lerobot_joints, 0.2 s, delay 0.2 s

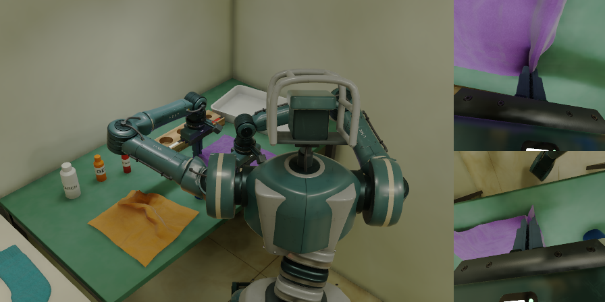R joints 111 -15 -99 91 111 -76 48, 284 162 34, 0 0 -100, -80 60 0, 2. L joints 123 67 -122 111 -80 85 -86, 412 331 35, 1 0 -100, -80 60 -1, 3. Torso joints 246. Base. Camera -979 115 1073, 80 7 -59, 8 -100 -1
{"right_j1.pos": 111.3, "right_j2.pos": -15.1, "right_j3.pos": -98.6, "right_j4.pos": 90.5, "right_j5.pos": 111.1, "right_j6.pos": -76.4, "right_j7.pos": 48.2, "right_grip.pos": 2, "left_j1.pos": 122.8, "left_j2.pos": 67.4, "left_j3.pos": -121.5, "left_j4.pos": 111.4, "left_j5.pos": -79.5, "left_j6.pos": 84.6, "left_j7.pos": -86.5, "left_grip.pos": 2, "t1.pos": 246.2, "forward.pos": 0.0, "left.pos": 0.0, "turn_left.pos": 0.0}

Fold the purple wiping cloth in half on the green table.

{"right_j1.pos": 110.7, "right_j2.pos": -16.3, "right_j3.pos": -99.0, "right_j4.pos": 90.8, "right_j5.pos": 110.2, "right_j6.pos": -75.2, "right_j7.pos": 49.6, "right_grip.pos": 3, "left_j1.pos": 122.3, "left_j2.pos": 69.4, "left_j3.pos": -122.1, "left_j4.pos": 113.0, "left_j5.pos": -81.0, "left_j6.pos": 84.4, "left_j7.pos": -86.7, "left_grip.pos": 3, "t1.pos": 246.2, "forward.pos": 0.0, "left.pos": 0.0, "turn_left.pos": 0.0}
